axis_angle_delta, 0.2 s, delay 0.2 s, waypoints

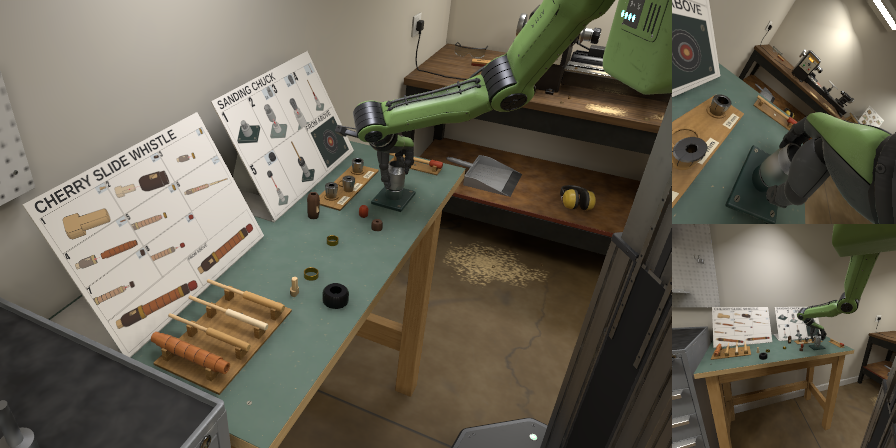R 280 -492 67, -15 -1 -99, -71 -69 11, 56, tips 15 11 124, 23 82 125, 6 82 125, -10 40 64. Base. Camera 687 692 741, -18 -82 -55, -98 20 2

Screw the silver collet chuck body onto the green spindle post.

position: 0.0 -0.2 0.0; rotation: 0.24 0.06 0.97 32.9; gripper: 5.6; thumb: 0.0 0.0 0.0; index: 0.0 -0.1 0.0; middle: 0.0 0.0 -0.1; ring: 0.0 0.0 0.1
base: 0.0 0.0 -0.1
